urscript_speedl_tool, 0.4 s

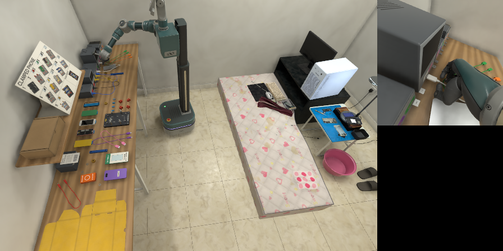R -887 1280 1770, -36 93 1, -13 -6 99, 7, tips 17 32 106, 18 63 108, 6 44 73, -10 39 64, -21 39 57. Base. Camera 1305, -1 80 60, 100 1 0

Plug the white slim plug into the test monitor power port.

speedl(in_tool([-0.002, 0.001, 0.009, 0.08, -0.16, 0.02]), a=5)
rq_move(249)
set_thumb([0.003, 0.008, -0.005])
set_index([0.003, -0.010, -0.005])
set_middle([0.000, 0.000, 0.000])
set_ring([0.000, 0.003, 0.005])
set_little([-0.002, 0.000, 0.005])
set_base([0.000, 0.000, 0.000])
